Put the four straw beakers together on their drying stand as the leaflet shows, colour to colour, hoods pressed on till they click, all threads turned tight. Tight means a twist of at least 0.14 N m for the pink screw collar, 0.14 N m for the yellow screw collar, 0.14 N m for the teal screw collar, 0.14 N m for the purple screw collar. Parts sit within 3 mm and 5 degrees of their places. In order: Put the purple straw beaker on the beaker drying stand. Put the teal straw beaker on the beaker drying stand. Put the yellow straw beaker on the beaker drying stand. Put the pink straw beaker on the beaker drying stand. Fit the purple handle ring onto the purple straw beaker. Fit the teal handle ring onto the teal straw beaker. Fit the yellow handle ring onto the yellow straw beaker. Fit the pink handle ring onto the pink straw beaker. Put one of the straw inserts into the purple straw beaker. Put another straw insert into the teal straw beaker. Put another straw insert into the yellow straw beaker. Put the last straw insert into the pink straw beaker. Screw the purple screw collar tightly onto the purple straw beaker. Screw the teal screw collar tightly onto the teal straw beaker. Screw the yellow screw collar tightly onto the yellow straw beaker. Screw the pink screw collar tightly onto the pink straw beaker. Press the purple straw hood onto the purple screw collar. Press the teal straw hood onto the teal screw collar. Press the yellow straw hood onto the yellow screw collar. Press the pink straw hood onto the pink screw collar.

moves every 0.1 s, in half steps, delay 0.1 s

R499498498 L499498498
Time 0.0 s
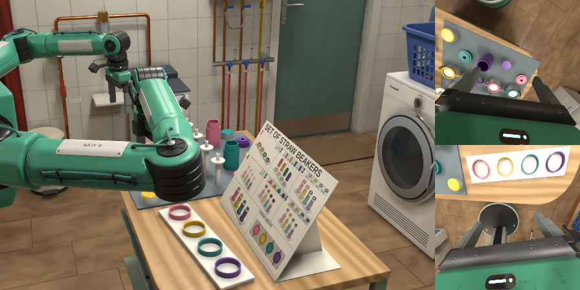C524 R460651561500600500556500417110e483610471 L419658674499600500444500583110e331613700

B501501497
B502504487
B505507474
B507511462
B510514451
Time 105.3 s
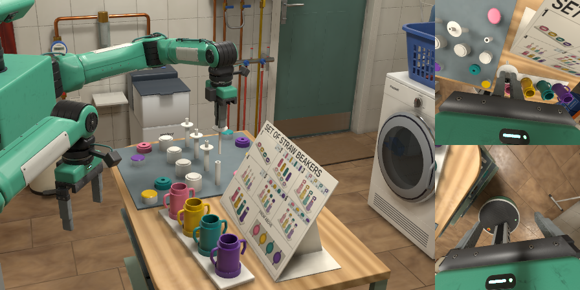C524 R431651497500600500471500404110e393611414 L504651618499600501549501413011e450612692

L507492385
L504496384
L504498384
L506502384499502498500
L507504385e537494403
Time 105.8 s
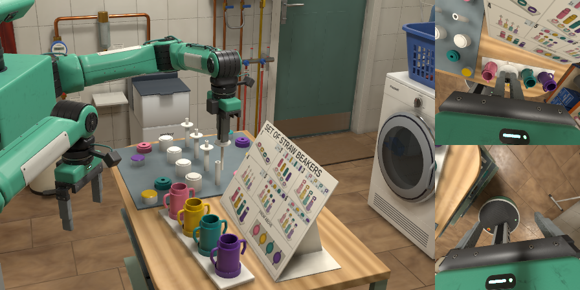C524 R431651497500600500471500404110e393611413 L506651591500600501549501413011e461610674

L506504388e532492399
L505506386e528496395
L505508386498502501500e523502390
L505510386e516502390
L506512388
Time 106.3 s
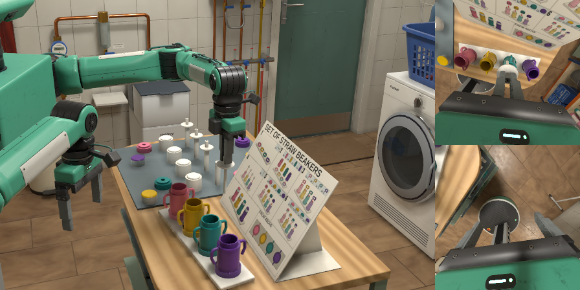C524 R431651497500600500471500404110e393611413 L508653558499600501548501412011e470609641

L506514388
L505518395
L504524410
L503528437
L503530467
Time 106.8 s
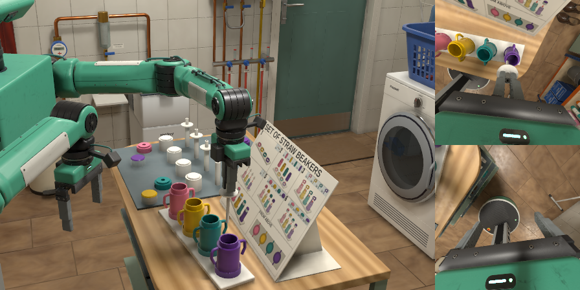C524 R431651497500600500471500404110e393611414 L510659532499600501548501412011e469612616

L502522490
hold
hold
L496498502
hold
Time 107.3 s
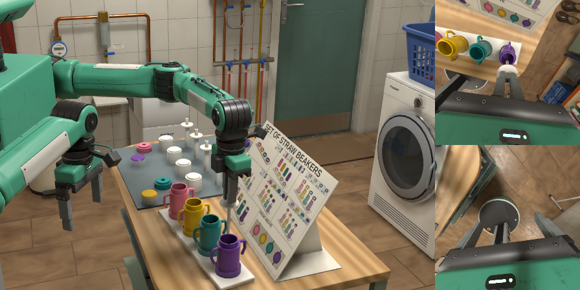C524 R431651497501600500471500404110e393611414 L510662530500600500548500412011e469614614

hold
hold
L498498505e499496498
Le499496498
L498496505
hold
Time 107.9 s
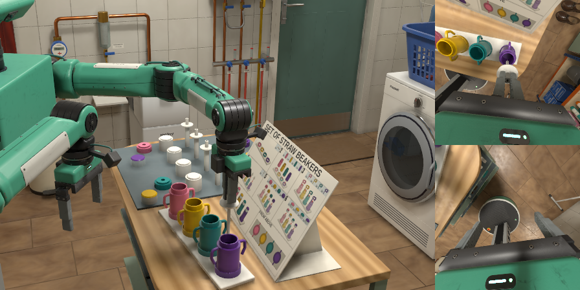C524 R431651497500600500471500404110e393611414 L510662531500600500548500412011e469613614

hold
L496512502
L496528502
L497548504
L499560503
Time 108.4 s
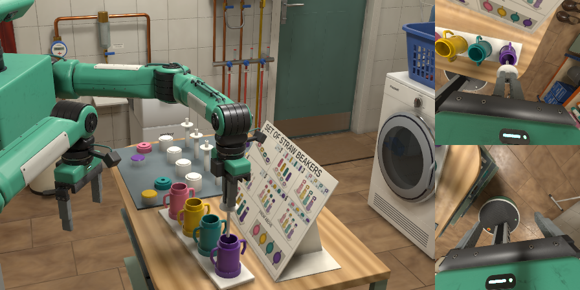C524 R431651497500600500471500404110e393611414 L510668531500600500548500412011e469616615

L499566503
L498564501e499528494
L498552501e496526497
L498542501e497522495
L497530504e498516496
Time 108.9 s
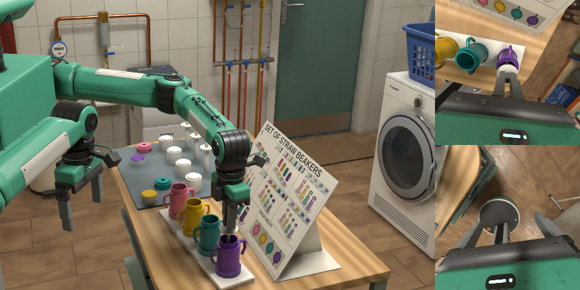C524 R431651497500600500471500404110e393611414 L510682531499600500548500412011e469623615

L497524504e498514496
L499514503e497516495
L498514501e495514496
L496510502
hold
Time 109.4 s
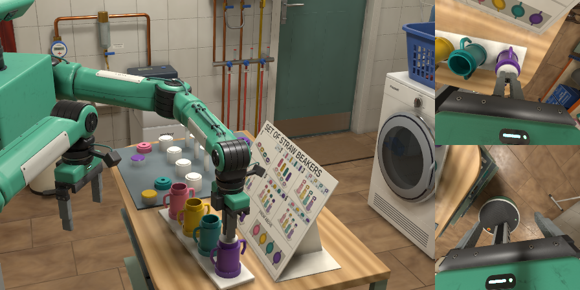C524 R431651497500600500471500404110e393611414 L510687531500600500548500412011e469626614

hold
hold
L499498503
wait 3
L496498502500500500523
hold
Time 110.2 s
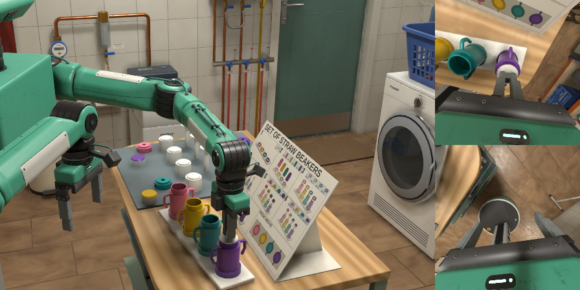C524 R431651497500600500471500404110e393611413 L510687531500600500548500412011e469626614

hold
hold
hold
L497486504
L497472504
L496450518499500498500
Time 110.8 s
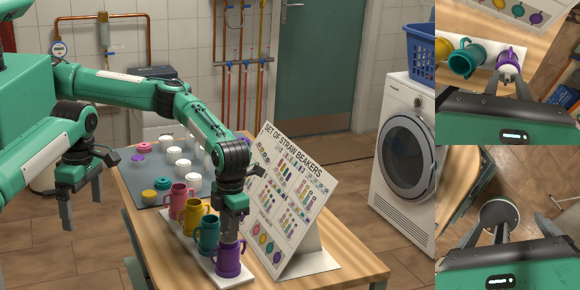C524 R431651497500600500471500404110e393611413 L510687531499600500548501412034e469626614

L494434535
L489432565
L486446589e507474589
L485460608e504482605
L484472615e497490606
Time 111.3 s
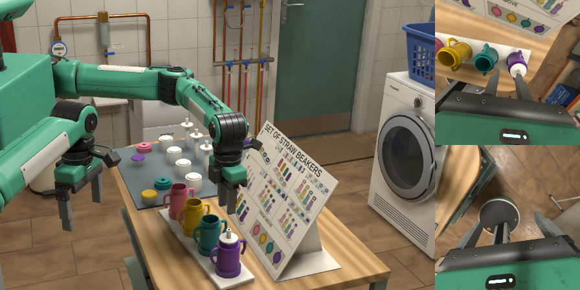C524 R431651497500600500471500404110e393611414 L508672545501600500548500412034e470618634

L484482615e491496607
L484488615e485498603
L482494616e478500603
L482498619e473504603
L483500618e468502597
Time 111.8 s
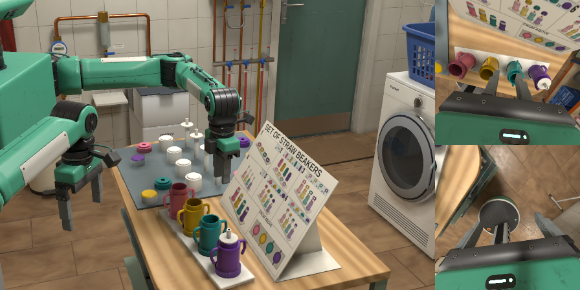C524 R431651497500600500471500404110e392611413 L505668571501600500548499412034e467617657

L483502618e462502595
L483504618e457506593
L484504615e452506589
L484504615e449504584
L482504616e444504582
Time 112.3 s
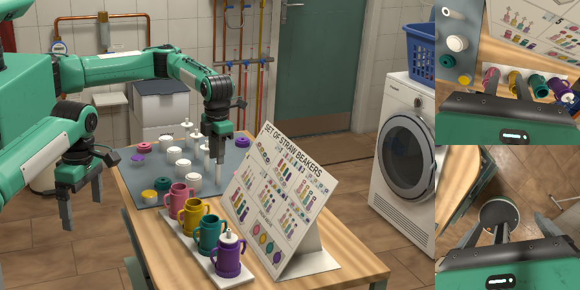C524 R431651497500600500471500404110e392611413 L501669604500600500548500412034e453618688

L481504614e439504578
L483504613e438502571
L484504615
L484504615
L484506615
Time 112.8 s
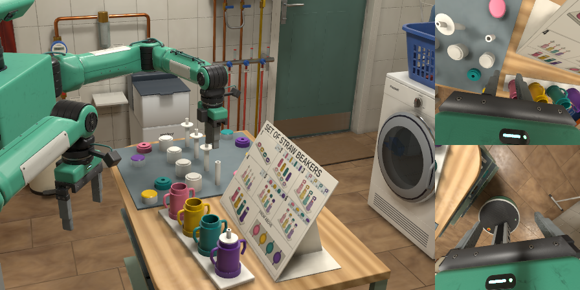C524 R431651497500600500471500404110e392611413 L497671634500600500548500412034e436619708

L482504611
L483506613
L484508610e434496542
L486516601
L489522585
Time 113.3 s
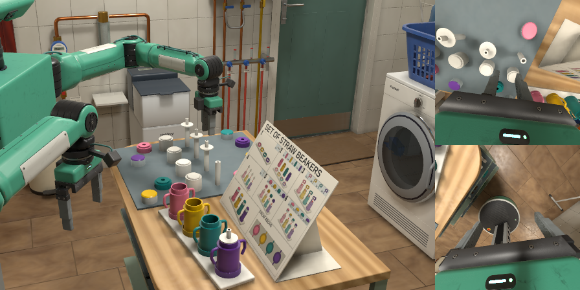C524 R431651497500600500471500404110e392611413 L493673663500600499548500412034e417619720

L492528561
L495526532502500499500
L497518511
L496506502
hold
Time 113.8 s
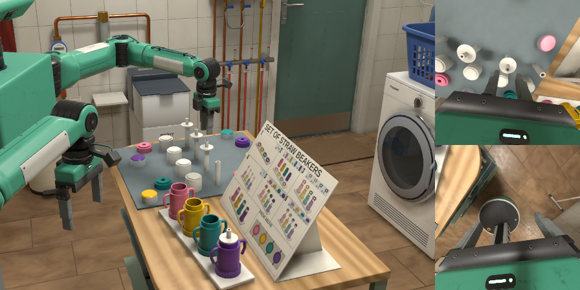C524 R431651498500600500471500404110e393611413 L492679674500600500548500412034e412621723

L497498499
hold
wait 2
L498498496
hold
L498498496
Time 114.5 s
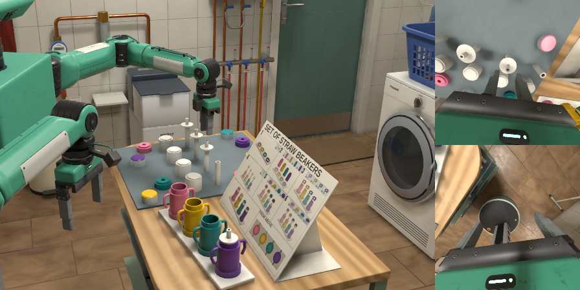C524 R431651497500600500471500404110e393611413 L492679674500600500548500412034e412621723

hold
hold
L498506501
L498518501
L498532501
L499538498
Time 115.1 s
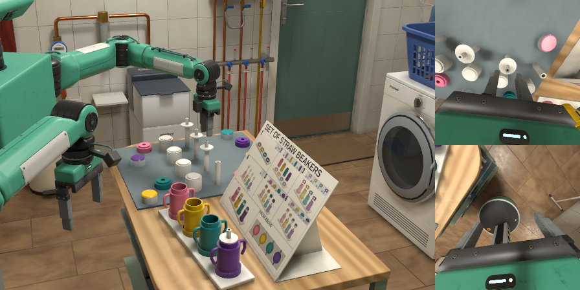C524 R431651497500600500471500404110e392611413 L492682674500600500548500412034e413622723

L499538498
L499532498
L498522501
L498514501
L498508501
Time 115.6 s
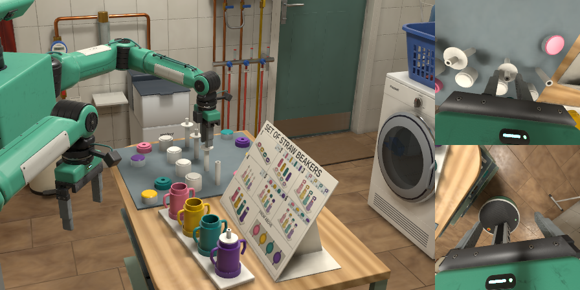C524 R431651497500600500471500404110e393611413 L492690674500600500548500412034e413624722

hold
hold
hold
L499496498500500500466
hold
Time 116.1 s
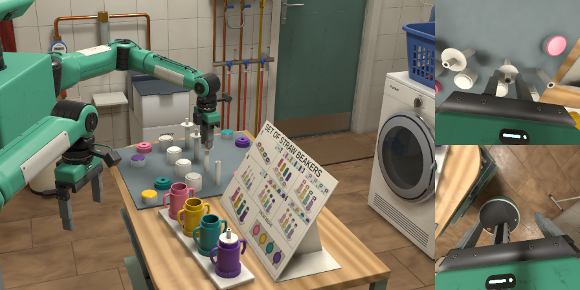C524 R431651497500600500471500404110e392611413 L492691674500600500548500412032e413624722

L497498499
hold
L497490499
L499474498
L499454498
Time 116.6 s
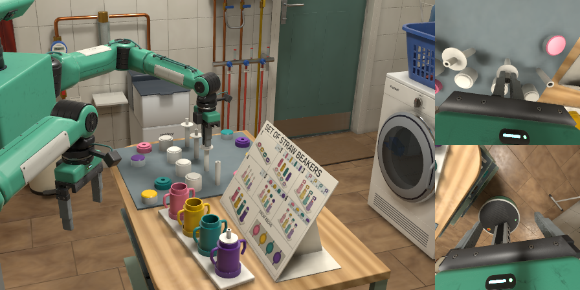C524 R431651498500600500471500404110e392611413 L492690674500600500548500412011e413624722

L497436499
L496428500e501478502
L497424499
L497426499
L498426496
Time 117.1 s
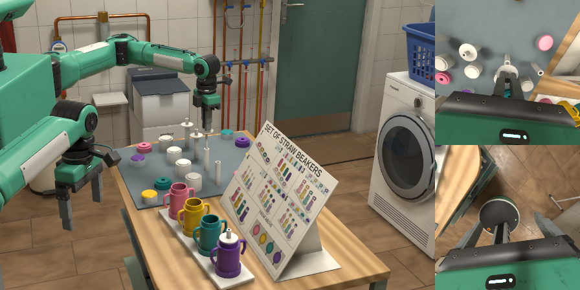C524 R431651497500600500471500404110e393611413 L492673674500600500548500412011e413620723

L499434480
L501442454
L502456427
L503464403
L503476392e565488461
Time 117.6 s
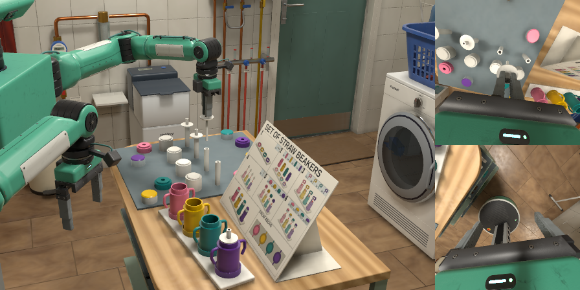C524 R431651498500600500471500404110e393611413 L493658660500600500548500412011e421616718

L502486388e569486454
L503492390
L503496390
L504498389
L504498389e569496434
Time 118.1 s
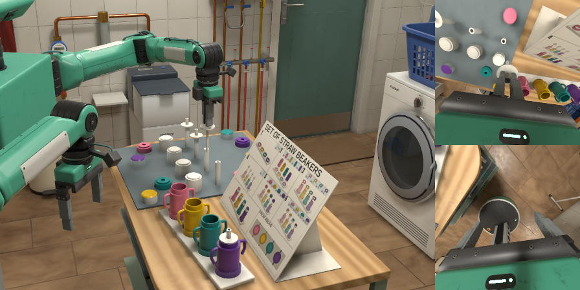C524 R431651497500600500471500404110e393611413 L494656634500600501548501412011e435614708

L503496387e565490431
L503496387e565490422
L503496390e559494423
L503498390e559498414
L503498392e553494413
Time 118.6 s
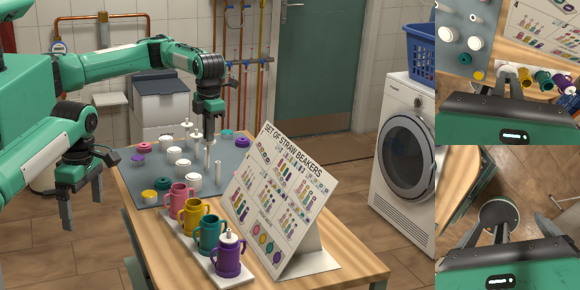C524 R431651497501600500471500404110e393611413 L496656602500600501548501412011e455612685

L505500391
L504498389
L503496390
L503498392
L503502390e528494399
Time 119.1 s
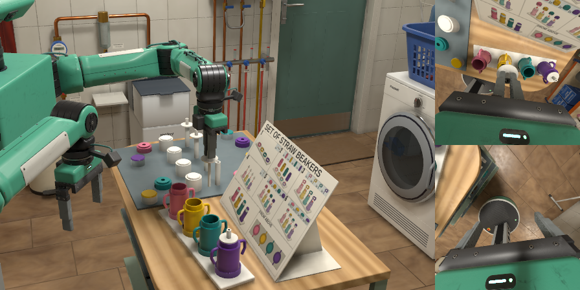C524 R431651497500600500471500404110e393611413 L497656573500600501548501412011e466611660

L503510399
L502516415
L502520440
L500524466
L498518488
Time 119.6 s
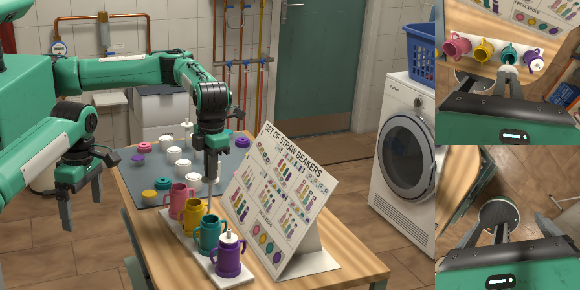C524 R431651497500600500471500404110e393611414 L498660553500600501548501412011e470612643

L498508501
hold
hold
L498498501
L498506501
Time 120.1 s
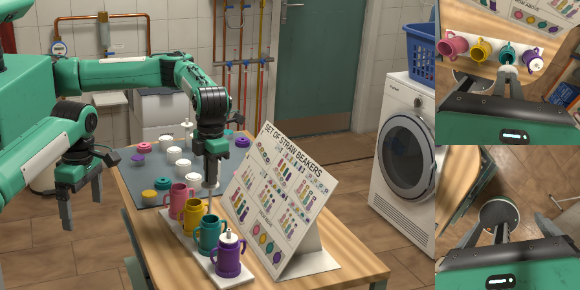C524 R431651497501600500471500404110e393611413 L498662553500600500548500412011e470613641

L499520503
L497538504
L497552504
L497564504e498532501
L499564503e499530503
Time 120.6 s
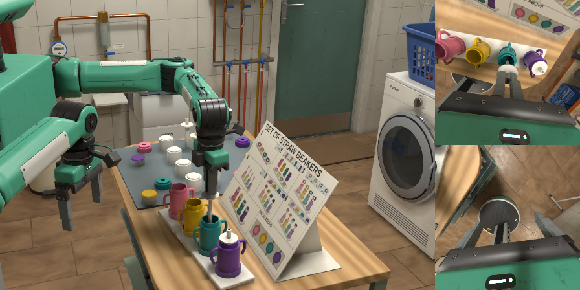C524 R431651497500600500471500404110e393611413 L498671553500600501548500412011e470617641

L499560503e499532498
L499550503e499526498
L498536501
L496528502
L498516501
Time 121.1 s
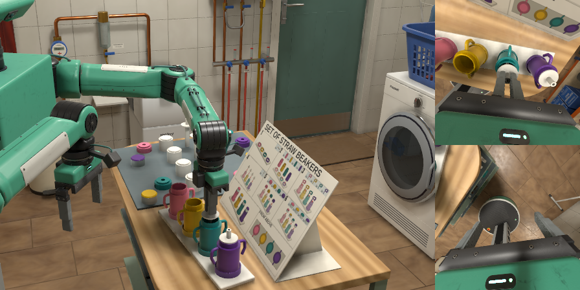C524 R431651497500600500471500404110e393611413 L498685553500600500548500412011e470625642

L499516503
L499512503
hold
hold
L499498503
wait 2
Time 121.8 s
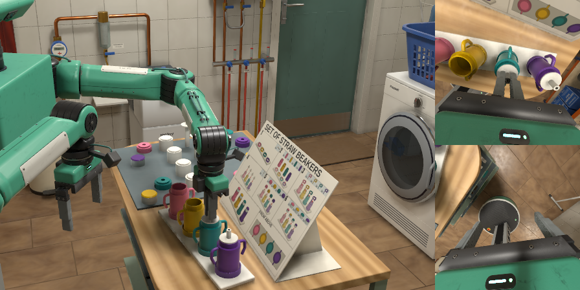C524 R431651497500600500471500404110e393611413 L498687553500600500548500412011e470626641

hold
L496498502500500500523
hold
L498498501
hold
L499492503
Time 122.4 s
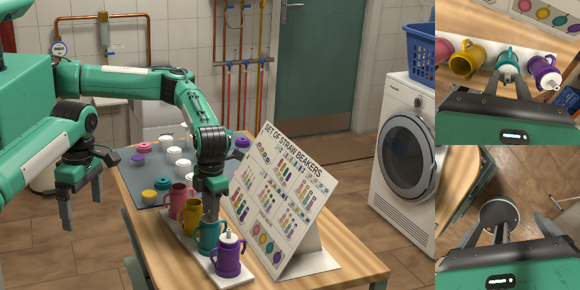C524 R431651497500600500471500404110e393611413 L498687553500600501548501412034e470626641

L497480504
L497464506
L496450514
L495444532
L490450562
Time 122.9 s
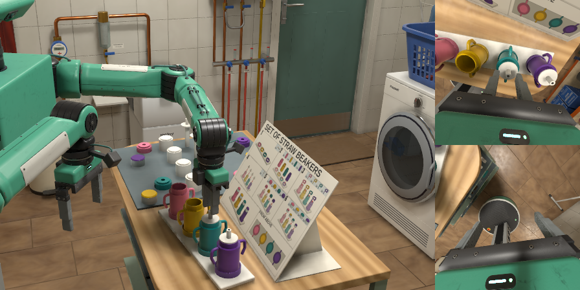C524 R431651497500600500471500404110e393611413 L498680554500600500548500412034e470622645

L488460588e485482583
L486474605e478486595
L485484612e472492601
L486492610e466498598
L487496611e460500596
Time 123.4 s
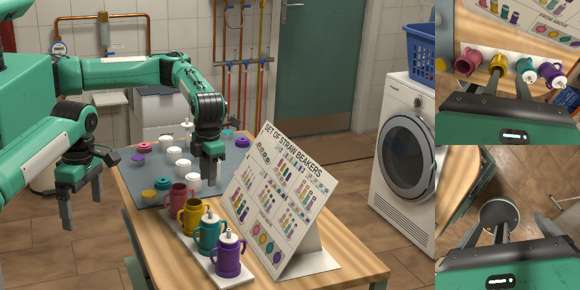C524 R431651497500600500471500404110e392611413 L495672578500600500548500412034e463618669

L485498612e455500594
L485498612e450502593
L486498610e447502587
L486500610e442502583
L487500611e438502579
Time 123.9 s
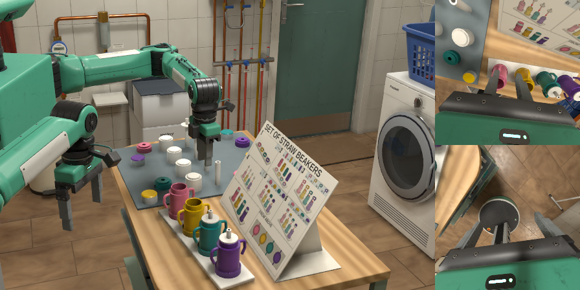C524 R431651497500600500471500404110e392611413 L492672607500600500548500412034e450618693

L486500610e434502576
L486498610e431502571
L486498610e430500564
L486498610e427500559
L486498610e425500556
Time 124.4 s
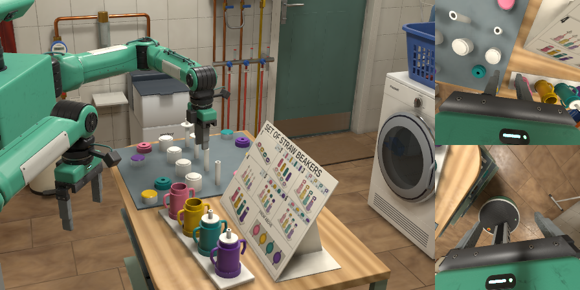C524 R431651497500600500471500404110e392611413 L489672636500600500548500412034e431618712

L486500610e425502551
L486500610e426500544
L487498611
L486498610
L486498610
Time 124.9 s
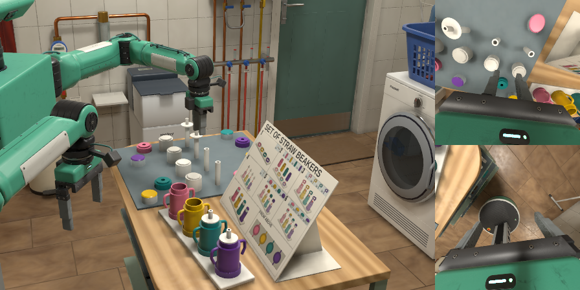C524 R431651497500600500471500404110e392611413 L486672661500600500548500412034e415618722

L486500610
L486504610
L487510602
L488516588
L490520566
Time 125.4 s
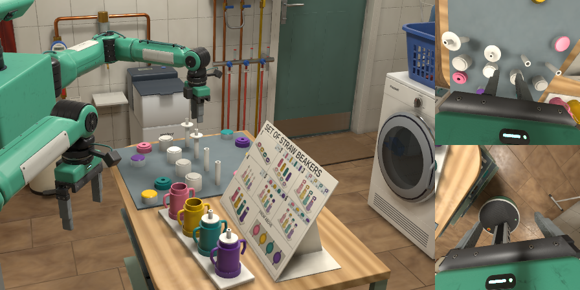C524 R431651498500600500471500404110e393611413 L483673690500600500548500412034e398619728

L494524540
L498518517
L497510504
hold
hold
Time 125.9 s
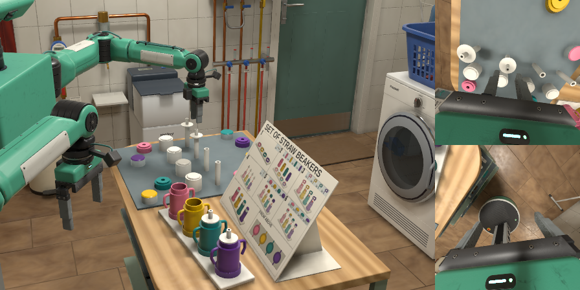C524 R431651498500600500471500404110e393611413 L482679700499600500548500412034e394619729

hold
L497506499
L499518498
L499532498
L499540498
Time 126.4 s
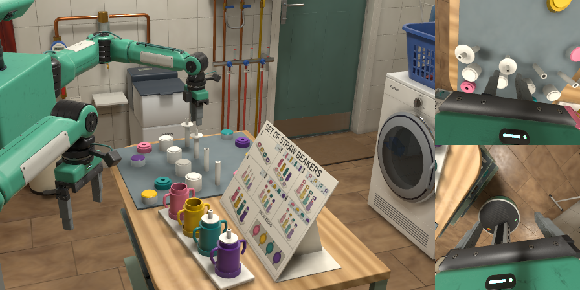C524 R431651498500600500471500404110e393611413 L482682700500600500548500412034e394620729

L497538499
L497530499
L498524501
L498516501
L497506499
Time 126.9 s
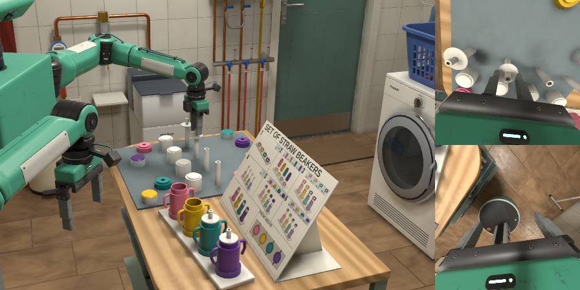C524 R431651498500600500471500404110e393611413 L482691700500600500548500412034e395621729

hold
L497498499
hold
L499498498499500498466
hold
L497498499
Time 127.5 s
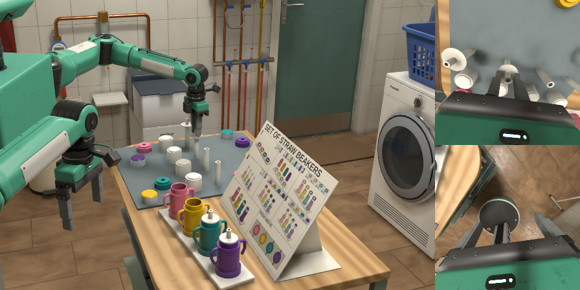C524 R431651498500600500471500404110e393611413 L482691700500600500548500412011e395621729

hold
L497496499
L499482498
L499462498
L497442499
L497428499
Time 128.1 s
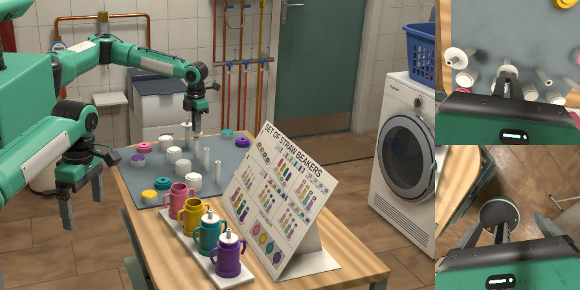C524 R431651498500600500471500404110e393611413 L482688700500600500548500412011e394621729

L497424499
L498424496
L497426495
L498428488
Re501500502 L499436464e524486494
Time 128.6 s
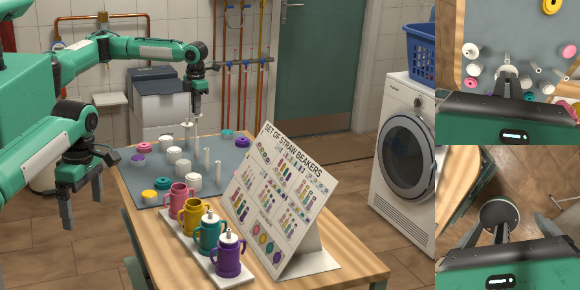C524 R431651498500600500471500404110e393611413 L482667699501600500548500412011e394619729

L501448434
L501460409
L500476394
L501484386
L502490385
